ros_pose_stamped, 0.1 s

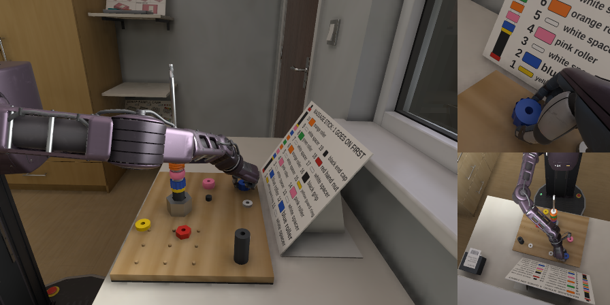R 634 51 38, 0 39 -92, 100 0 0, 23, tips 13 14 105, 12 62 106, 5 36 62, -8 34 55, -18 33 50. Base. Camera 450 -653 472, 17 90 -41, 98 -17 2
pose: {position: {x: 0.6344, y: 0.0506, z: 0.0377}, orientation: {x: -0.694, y: -0.691, z: -0.142, w: 0.142}}
gripper: {position: 0.0227}
thumb: {thumb_x: 0.0127, thumb_y: 0.0141, thumb_z: 0.1047}
index: {index_x: 0.0123, index_y: 0.0624, index_z: 0.1057}
middle: {middle_x: 0.0053, middle_y: 0.0363, middle_z: 0.0619}
ring: {ring_x: -0.0081, ring_y: 0.0342, ring_z: 0.0552}
little: {little_x: -0.0178, little_y: 0.0327, little_z: 0.0505}
base: {forward: 0.0000, left: 0.0000, turn_left: 0.000}

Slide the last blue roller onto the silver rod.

pose: {position: {x: 0.6343, y: 0.0504, z: 0.0395}, orientation: {x: -0.694, y: -0.691, z: -0.141, w: 0.142}}
gripper: {position: 0.0064}
thumb: {thumb_x: 0.0137, thumb_y: 0.0257, thumb_z: 0.1026}
index: {index_x: 0.0144, index_y: 0.0508, index_z: 0.1027}
middle: {middle_x: 0.0052, middle_y: 0.0363, middle_z: 0.0589}
ring: {ring_x: -0.0081, ring_y: 0.0342, ring_z: 0.0522}
little: {little_x: -0.0178, little_y: 0.0327, little_z: 0.0485}
